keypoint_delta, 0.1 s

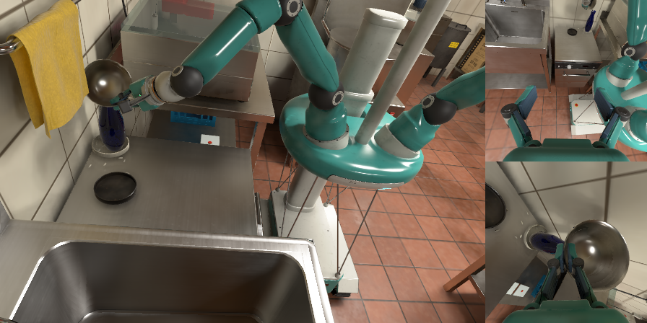R -248 461 689, -77 56 30, -51 -83 23, 5. L 634 286 473, -84 54 7, 4 -8 100, 96. Camera 710, 12 66 74, 98 -17 0

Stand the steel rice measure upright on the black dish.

R504502479495502482500511485 L500500500
